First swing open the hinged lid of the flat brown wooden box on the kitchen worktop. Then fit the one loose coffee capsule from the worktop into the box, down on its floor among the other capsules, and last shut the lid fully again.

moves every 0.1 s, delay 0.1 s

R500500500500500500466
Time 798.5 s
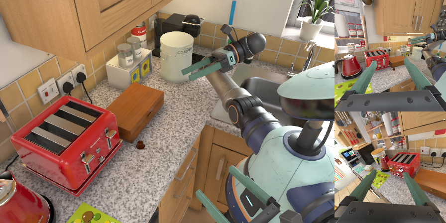C543 R515617419409529469482539590080e545650483 L525621327444507583582488556080e559682251

R495501503501501499500
R486504507502501497500
R474509512504502494500
R462515516506504491500
R456523516507505490500
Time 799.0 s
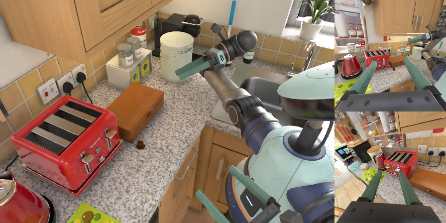C543 R504621424411538474488535593046e545653482 L525621327444508583582488556080e559682251

R454532514507505490500
R456539510507505490500
R460545506508505490500
R465550502508504491500
R471552500507504491500
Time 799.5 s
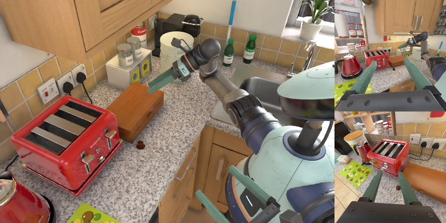C543 R482643429419558488502523597046e546660482 L525621327444508583582488556080e559682251

R477555499506504491500
R482558498506504491500e506501502
R488560497506504491500e505497502
R493560497506504491500e501494501
R499559498506504491500
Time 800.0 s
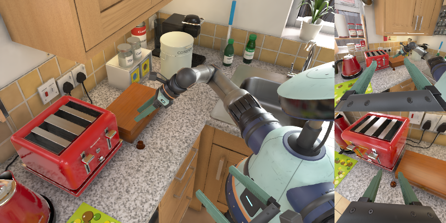C543 R473675428430572502513510599046e548659483 L525621327444508583582488556080e559682251

R504556499506504492500
R506545499505503493500
R505533499504502495500
R503518500502501497500
R502507500
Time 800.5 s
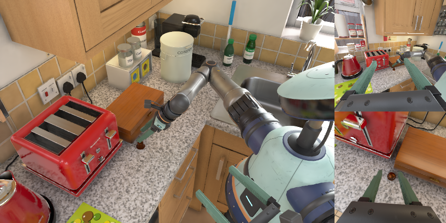C543 R475696427439578511518500598046e546656483 L525621327444508583582488556080e559682251

hold
hold
R499501501500500500497
R498507503500500500496
R496514505500500500497
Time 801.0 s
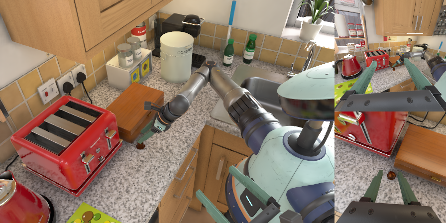C543 R474698428439579511518500598042e546657483 L525621327444507583582488556080e559682251

R495521506
R495524506
R497520504
R499514502
hold
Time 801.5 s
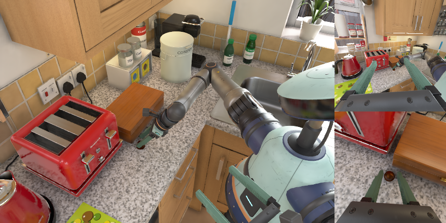C543 R472708431439579511518500598040e548658483 L525621327444508583582488556080e559682251

R500502500
hold
R500500500500500500497
R500500500500500500496
R500500500500500500497
hold
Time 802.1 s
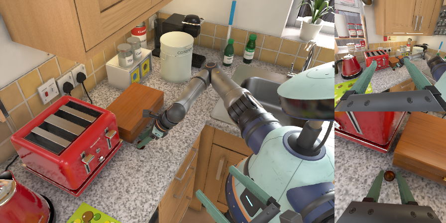C543 R472708431439579511518500598034e548658483 L525621327444507583582488556080e559682251

R500500500500500500497
hold
R500500500500500500497
hold
R500500500500500500497
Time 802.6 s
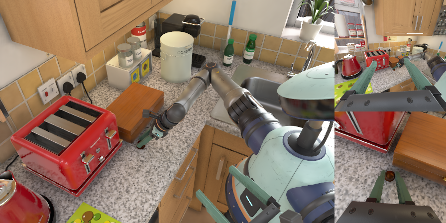C543 R472708431439579511518500598028e548658483 L525621327444507583582488556080e559682251

hold
R500500500500500500497
hold
R500500500
hold
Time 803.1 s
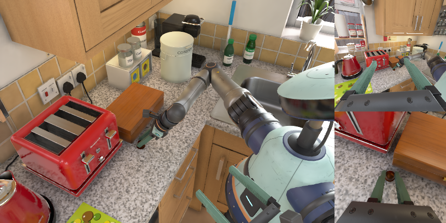C543 R472708431439579511518500598025e548658483 L525621327444507583582488556080e559682251

hold
R502493499
R503485496500499500500
R502478486500494500500
R499476474500489500500
R493484461500484500500
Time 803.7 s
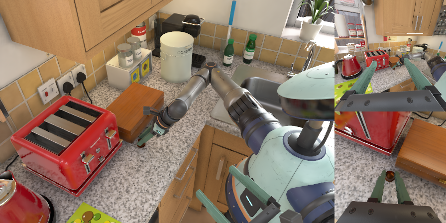C543 R473700424438579506510500600025e545656482 L525621327444507583582488556080e559682251

R488493452500481500500
R486499448500481499500
R485500446500480499500e461459476
R485501447499480500500
R485502448499480500500
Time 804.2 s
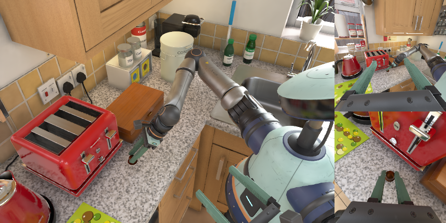C543 R465698397441579484474500596025e525634471 L525621327444507583582488556080e559682251

R487508453499481500500e472475469
R490514462499483500500e478482473
R494518478500489500500e484491480
R497518492500495500500e491496489
R499514498e495500494
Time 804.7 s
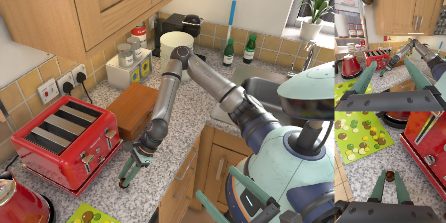C543 R461705380447579470451500587025e514626458 L525621327444508583582488556080e559682251

R500511500e497503498
Re498504499
R500502501
hold
hold
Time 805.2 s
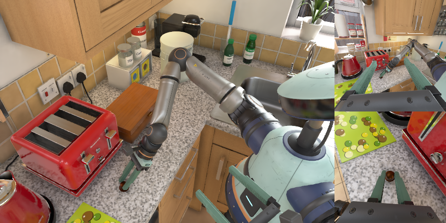C543 R461708380447579470451500587025e513627457 L525621327444507583582488556080e559682251

R500500500500500500515
hold
hold
hold
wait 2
R500498500 L500498500
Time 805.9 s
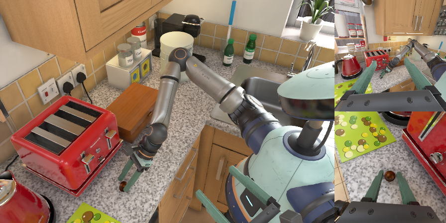C543 R461708380447579470451500587040e513627457 L525621327444507583582488556080e559682251

R500493500e500492500 L500493500e500493500
R500485500e500484499 L500485500e501485500
R500478500e500478500 L500478500e500478500
R500474500e501475501 L500474500e498473499
R500474500e502476501 L500474500e497473499
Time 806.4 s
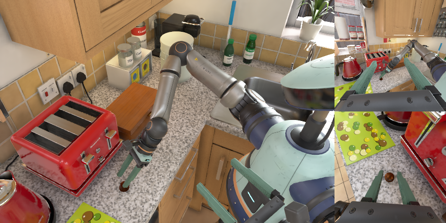C543 R461699380447579470451500587040e513618457 L525612327444507583582488556080e559673250

R500478500e501479500 L500478500e499478500
R500479500e500479500 L500480500e500480500
R500481500e500480500 L500481500e501481500
R500482500e500481500 L500481500e501482500
R500482500e499481500 L500482500e501482501
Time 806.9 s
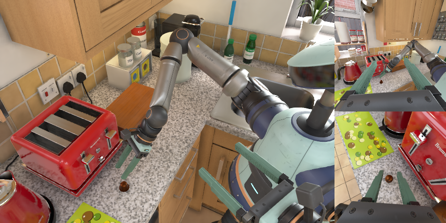C543 R461687380447579470451500587040e513606457 L525600327444508583582488556080e558661250

R500486500e498483499 L500486500e504487502
R500493500e498490499 L500493500
hold
L500500500
hold
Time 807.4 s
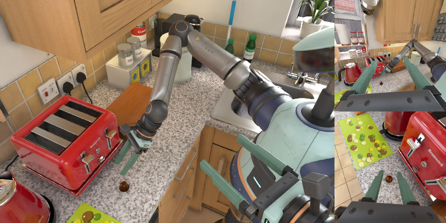C543 R461684380447579470451500587040e513602457 L525597327444507583582488556080e560658251

hold
R508505499496500496480e503499504 L493503503499501500460
R518511497490499491500e506500507 L484508506499501500460
R526514494484499487500 L479512509498501500460
R531512491480500484500 L477515511497502500460
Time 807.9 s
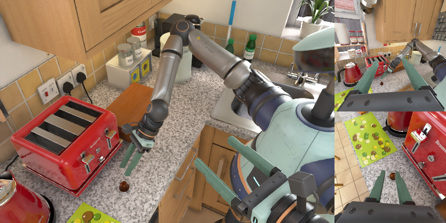C543 R467688378456580458451517585020e515603461 L519600330445509583582489555061e559660253

R531508490476501484500 L477518514497502499460
R526501489475503487500 L479521514497502499460
R520494490474505489500 L483522515497502500460
R515489492474507491500 L486523516497502500466
R508485495474509493500 L489524517497503499500
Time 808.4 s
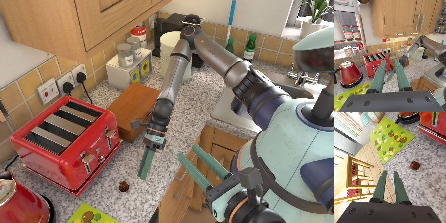C543 R480687373469561427465564568020e525614472 L509611338449514585585492552016e557665259

R504483498475511494500 L491525518497503499500
R499483502478512496500 L494524516497502500500
R495484507481512498500 L497521515497501500500
R491485512483514499500 L499520514497502500500
R488485518482517500500 L500524516497502499500
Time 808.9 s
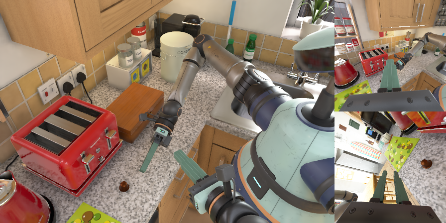C543 R479678376454531417483589542020e538626480 L507624347453519586587494549000e559671263

R486486525482520500500e526516508 L501526518497502499500
R485488532482522500500e537528509 L503527519497502500500
R484490536483523500500e548542506 L504526518497502500500
R486493540485524500500e553545500 L505527518497502500500
R490500545487524499500e546532497 L505527518497502499500
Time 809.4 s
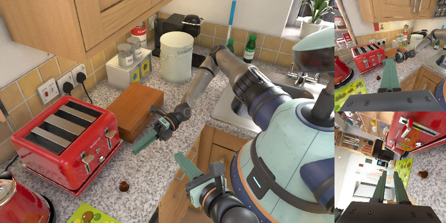C543 R471672394423506437495599516020e560643483 L508638357457524587589496545000e563677268

R492504550489526498500e537519496 L506526518497503499500
R495507553491527498500e532513495 L506527518497503500500
R501512555493527497500e531511494 L505527518497502500500
R507516556494527496500e530510493 L505526517497502499500
R512519557496528495500e529510491 L505527518496502499500
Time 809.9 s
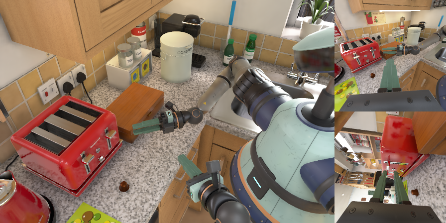C543 R471678423402504481504600500020e578650480 L512653367461529587591497541000e567682272

R517521556497528494500e528509490 L505527518496502500500
R523524554498527493500e527508489 L504527518497502500500
R529526552498527492500e526506489 L503527518497503499500
R532525546499525491500 L502527518497503499500
R530522537500521491500 L500526517497502500500
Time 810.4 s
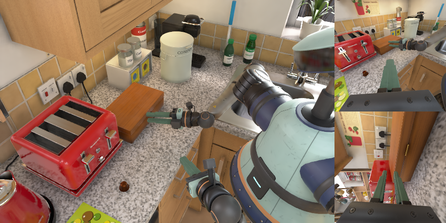C543 R484690452406517530516598491020e593654474 L514667377466535587593499537000e569686277

R524516525500515493500 L499522514497502500500
R516510516500509495500 L499515510
R507505507500504498500 L499507505
L500502501
R500500500
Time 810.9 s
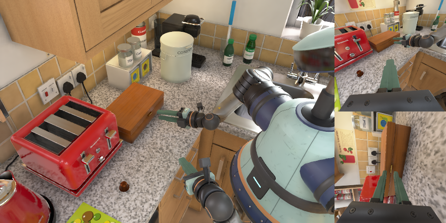C543 R492695460414524544521597488020e598655471 L514674382467537587594500535000e570687280

hold
R498502501501500501500
R492507504502500504500
R486510508504500507500e490516496
R479508511506500510500e485521494
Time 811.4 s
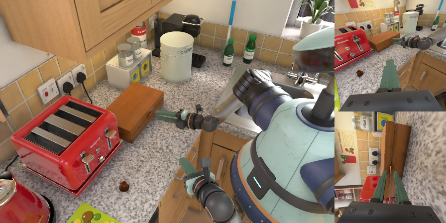C543 R489698461413518545516598492020e596659470 L514674381467537587594500535000e570687280

R477503511506500511500e485521493
R482501509503501507500e487514496
R489500506501500503500
R495499503
hold
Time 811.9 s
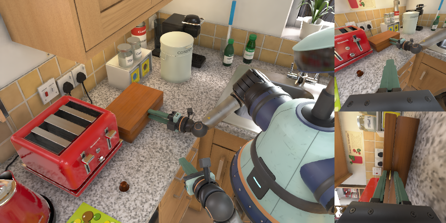C543 R481699465411505546504600497020e590665469 L514674381467537587594500535000e570687280

hold
R499499500500501500480
hold
R499500500500500500500
hold
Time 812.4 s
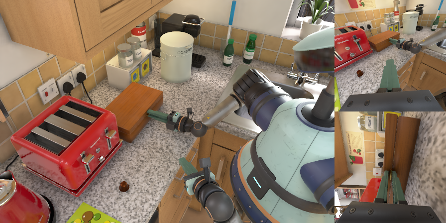C543 R481699465412505547505600497004e590666469 L514674382467537587594500535000e570687280

hold
hold
hold
hold
R504497499500500501500 L500505504
R509495497501500503500 L500510507
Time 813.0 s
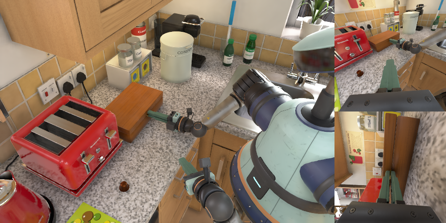C543 R481699465412504546504600498004e590666468 L513675382467537587594500535000e570688280

R516492494501500504500 L501512509
R521490491501500503500 L501513509
R526492489501500503500 L501513509
R530494489 L501513510500501500500
R532497488 L501513510
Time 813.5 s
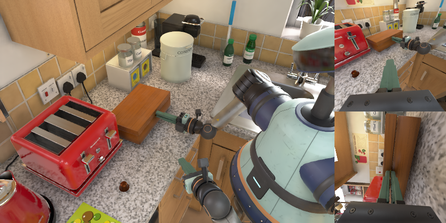C543 R493696461411501546501600499004e599662467 L514682387468537587594500535000e572690284

R532497488 L501513509
R532498487e517490495 L500513509
R532498487e516489495 L500513509
R531498485500499501500e514490494 L501513509
R529498482500498501500e494488511 L501513509
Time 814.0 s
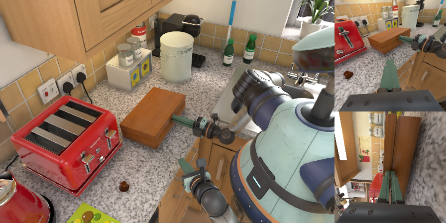C543 R510696454411501546501600500004e609655464 L514689393468537587594500534000e574691287

R524498477500495502500e481491519 L501513509
R515498472500492502500e488498509 L500513510
R505499467500490502500e495505501 L500514509
R495498465500490502500 L501513508
R486498466500490502500 L501513509
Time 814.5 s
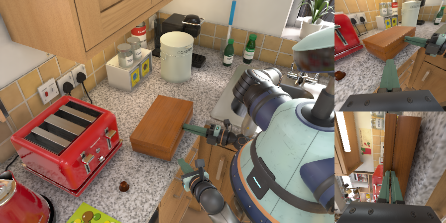C543 R517696438406501534501600500004e604655467 L514696398468537587594500534000e575692291

R482499468500491501500 L500513510
R483501473500493500500 L500513509499501500500
R486504478500495500500 L501512509
R490506484499497499500 L501512509
R494506490 L500512508
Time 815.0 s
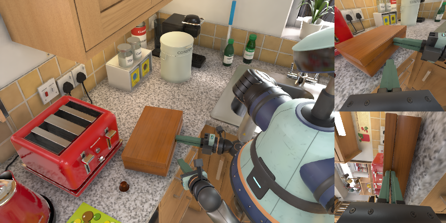C543 R509698425403502524502600500004e601664464 L515703403469538587594500533000e575693295

R497503494499499499500 L500507504
hold
R500500500
R500500500
L500500500
R500500500499499500500 Le489494491
